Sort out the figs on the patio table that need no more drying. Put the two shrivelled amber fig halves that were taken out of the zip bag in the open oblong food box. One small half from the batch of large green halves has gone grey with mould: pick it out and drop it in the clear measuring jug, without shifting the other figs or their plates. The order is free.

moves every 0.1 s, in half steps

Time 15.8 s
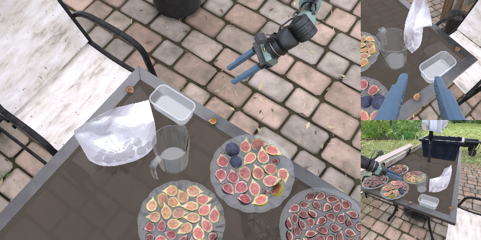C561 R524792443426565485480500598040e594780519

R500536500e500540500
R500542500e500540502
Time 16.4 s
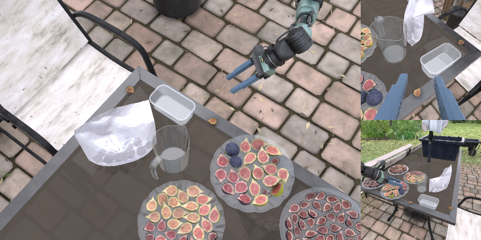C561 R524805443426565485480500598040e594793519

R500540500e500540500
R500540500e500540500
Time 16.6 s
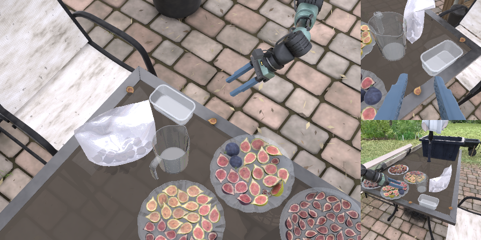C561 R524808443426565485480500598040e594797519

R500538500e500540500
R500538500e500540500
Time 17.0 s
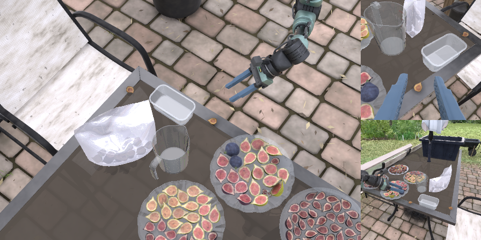C561 R524818443426565485480500598040e594806519

R500538500e500540500
R500540500e500540500
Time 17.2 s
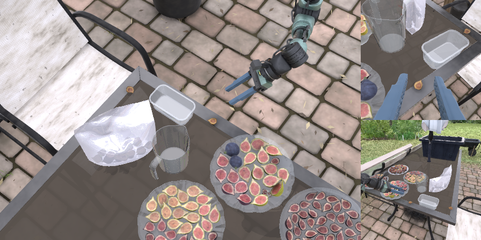C561 R524823443426565485480500598040e594810519

R500540500e500540500
R500540500e500540500
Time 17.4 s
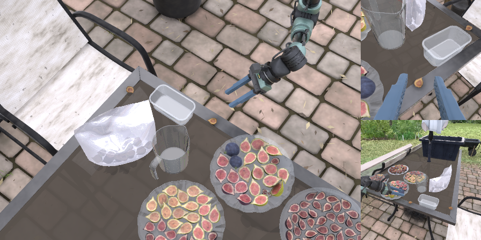C561 R524827443426565485480500598040e594815519

R500540500e500540500
R500540500e500540500
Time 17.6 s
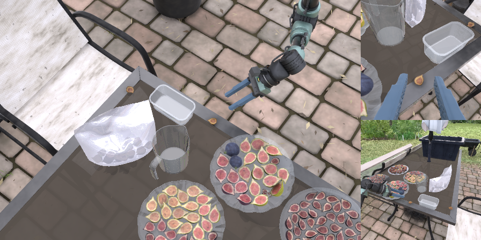C561 R524832443426565485480500598040e594819519

R500540500e500540500
R500540500e500540500
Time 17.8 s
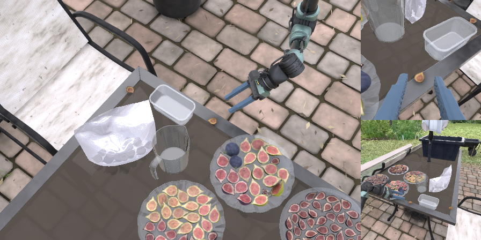C561 R524835443426565485480500598040e594824519

R500536500e500540498
R500530500e500540496
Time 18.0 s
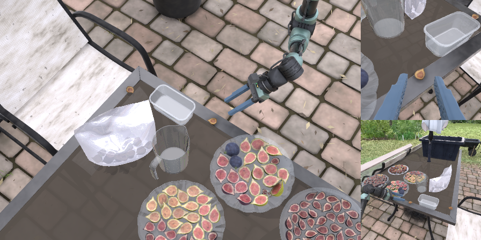C561 R524840443426565485480500598040e594828519

R500524500e498536496
R500518500e498524498
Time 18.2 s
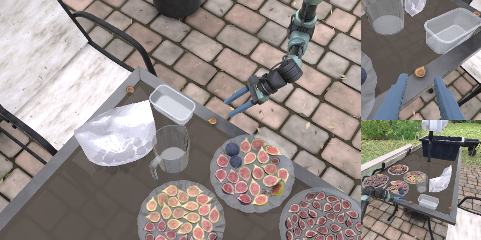C561 R524843443425565485480500598040e594832518

R500510500e500512500
hold
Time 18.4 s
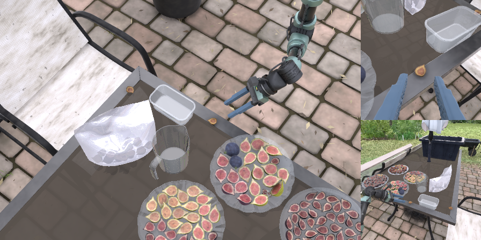C561 R524844443426565485480500598040e594834518

R500502500
hold
hold
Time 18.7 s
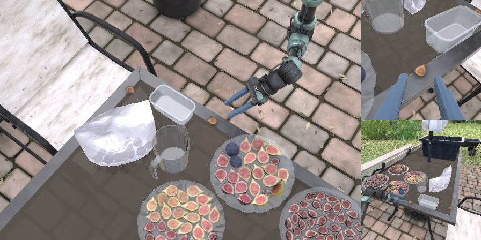C561 R524844443426565485480500598040e594834518

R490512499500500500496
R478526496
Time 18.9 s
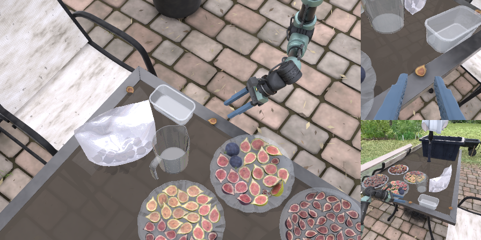C561 R524844443426565485480500598040e594834518

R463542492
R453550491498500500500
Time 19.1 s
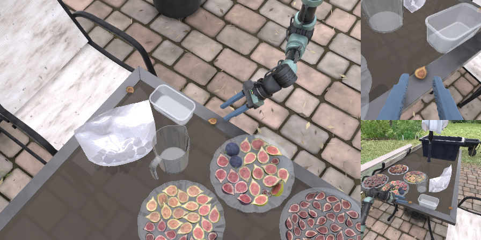C561 R521848443426565485480500598036e594834517

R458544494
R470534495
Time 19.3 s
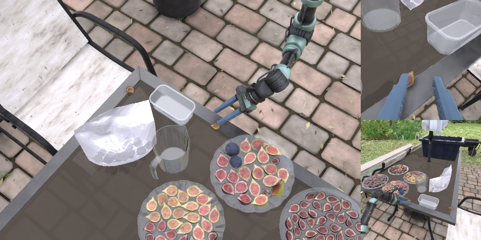C561 R514854442426565485480500598036e593834517

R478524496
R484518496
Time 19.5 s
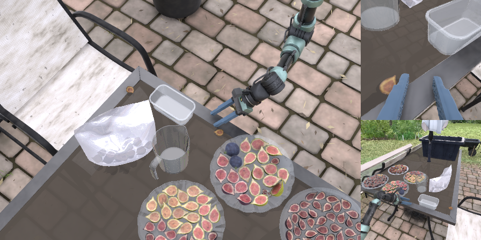C561 R512857441426565484480500598036e593834516

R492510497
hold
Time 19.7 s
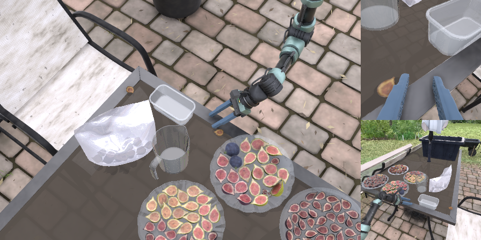C561 R511858441426565484480500598036e593834515

hold
R502492498500494500506
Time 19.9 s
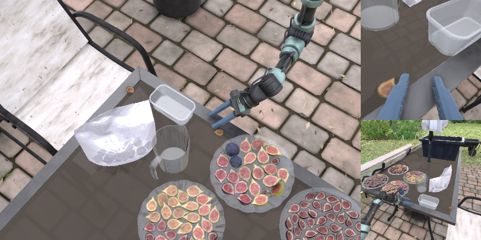C561 R511858441426565484480500598036e593834515

R505482494500488500500
R513470491500480502500
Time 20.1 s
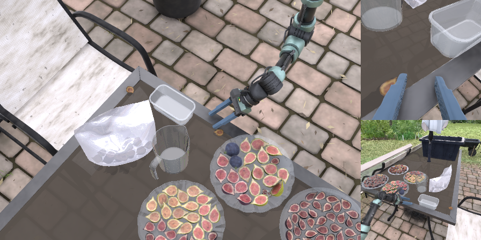C561 R511857440426565481475500597042e593834516

R523462488500470502500
R537462490500466500500
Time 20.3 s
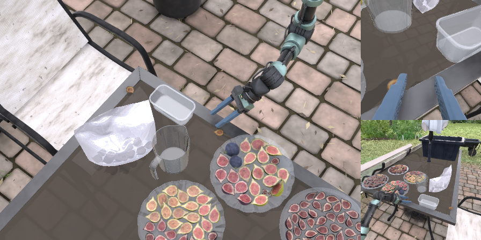C561 R514852439428564473465500594042e594834519

R547466491500466500500
R549472493500468500500
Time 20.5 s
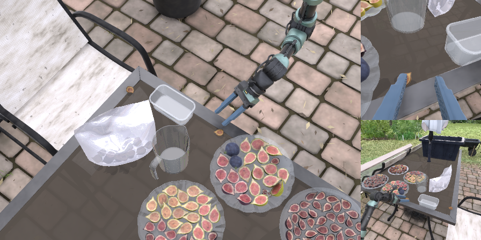C561 R517849438431564466456500590042e595833523

R545478495500472500500
R533484495500480500500
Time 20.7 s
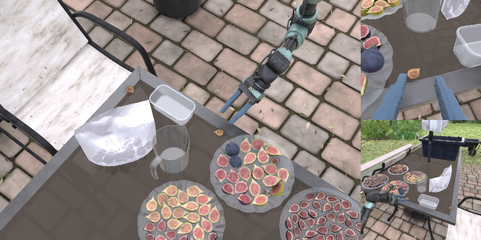C561 R523846438436564458446500584042e596833527

R521490496500488500500
R510496499500494500500
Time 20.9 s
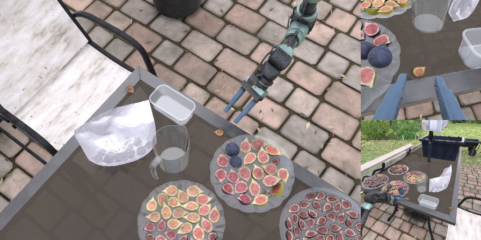C561 R526845437439564454439500580042e597832529

R502500500
hold
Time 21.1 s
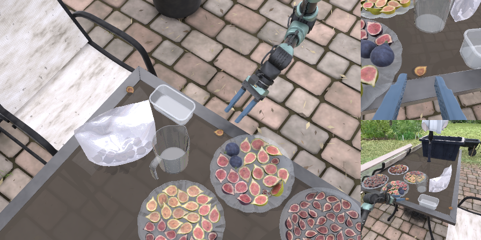C561 R527844437439564453439500579042e597832529

hold
R493512493500500500497
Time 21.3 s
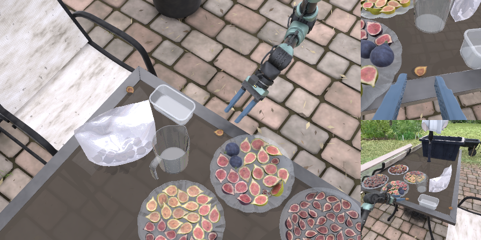C561 R527845437439564453439500579040e597832529

R481524486
R468538479
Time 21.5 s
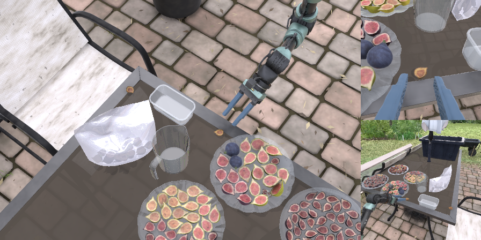C561 R524848435439564453439500579039e596832528

R463548474
R466544476
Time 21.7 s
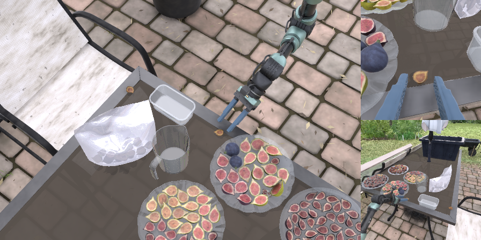C561 R520854432440564453439500579039e595833525

R474532481
R481524486
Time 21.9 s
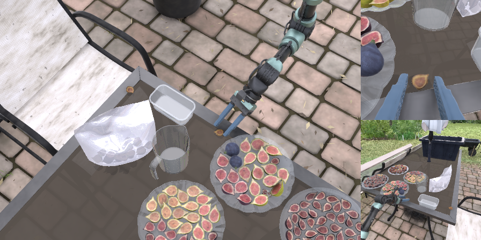C561 R517857430439564453439500579039e594833523

R489518491
R494508495
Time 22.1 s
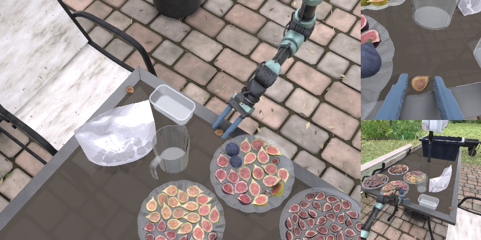C561 R516859429439564453439500579039e594833521

R498502498
hold
hold
